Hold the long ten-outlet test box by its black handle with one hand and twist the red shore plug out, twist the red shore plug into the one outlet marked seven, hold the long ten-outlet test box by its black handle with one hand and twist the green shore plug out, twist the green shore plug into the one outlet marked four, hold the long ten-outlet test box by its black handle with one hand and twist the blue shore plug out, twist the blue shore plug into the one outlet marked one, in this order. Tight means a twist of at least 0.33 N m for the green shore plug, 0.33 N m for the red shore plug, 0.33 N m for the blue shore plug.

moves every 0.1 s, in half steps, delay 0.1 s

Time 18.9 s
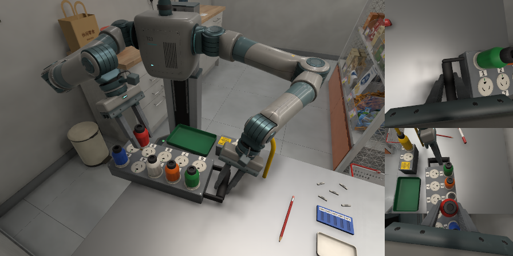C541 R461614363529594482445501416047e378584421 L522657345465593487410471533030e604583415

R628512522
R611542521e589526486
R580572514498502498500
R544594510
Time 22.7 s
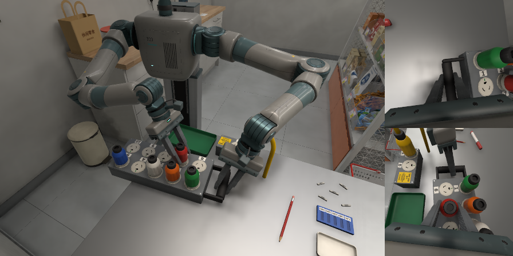C541 R489641367536590477445500416047e392602421 L522657345465593487410471533030e604584415

R501520504
R498528502500502498500
R498534502507504495500
R500536502504500497500
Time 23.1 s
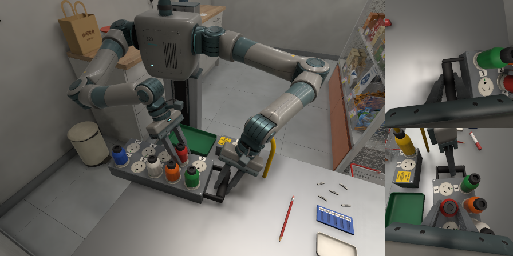C541 R489643367536590475444500417047e392604421 L522657345465593487410471533030e604584415

R501526504498494502500
R501526504500496502500
R500526502504502499500
R498526502504508499500
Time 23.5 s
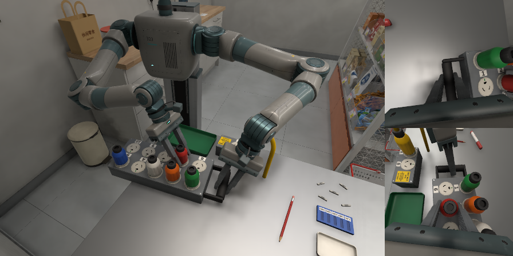C541 R489643367537590476445500417047e392604421 L522657345465593487410471533030e604584415

R498524502502516500500
R498516500502524500500
R498510500502528500500
R498506500502530500500
